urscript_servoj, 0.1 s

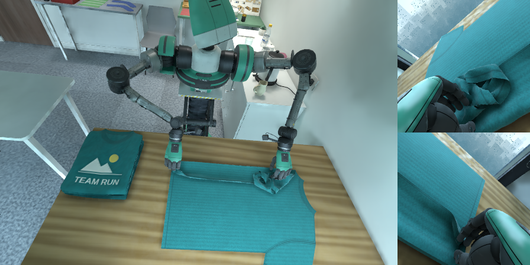R joints 95 43 -104 109 -136 66 -100, 539 -104 36, 0 -1 -100, 100 0 0, 13, tips 15 33 124, 21 61 125, 4 60 125, -12 61 122, -28 64 109. L joints -35 129 6 101 71 -14 59, 547 385 38, 0 0 -100, -100 0 0, 28, tips 15 -25 124, 21 -68 125, 4 -68 125, -12 -69 122, -27 -71 109. Torso joints 222. Base. Camera 992 -67 829, -64 6 -76, -2 99 10
servoj([1.6596, 0.7437, -1.8124, 1.8990, -2.3666, 1.1443, -1.7373]) # right
rq_move(220) # right
set_thumb([0.015, 0.033, 0.124]) # right
set_index([0.021, 0.061, 0.125]) # right
set_middle([0.004, 0.060, 0.125]) # right
set_ring([-0.012, 0.061, 0.122]) # right
set_little([-0.028, 0.064, 0.109]) # right
servoj([-0.6100, 2.2487, 0.1046, 1.7591, 1.2454, -0.2457, 1.0314]) # left
rq_move(181) # left
set_thumb([0.015, -0.025, 0.124]) # left
set_index([0.021, -0.068, 0.125]) # left
set_middle([0.004, -0.068, 0.125]) # left
set_ring([-0.012, -0.069, 0.122]) # left
set_little([-0.027, -0.071, 0.109]) # left
set_torso([0.222])
set_base([0.000, 0.000, 0.0000])

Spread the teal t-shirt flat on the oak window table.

servoj([1.6494, 0.7410, -1.8172, 1.8932, -2.3798, 1.1368, -1.7308]) # right
rq_move(218) # right
set_thumb([0.015, 0.032, 0.124]) # right
set_ring([-0.012, 0.062, 0.122]) # right
servoj([-0.6335, 2.2242, 0.1326, 1.7623, 1.1868, -0.2634, 1.0677]) # left
set_little([-0.027, -0.070, 0.109]) # left
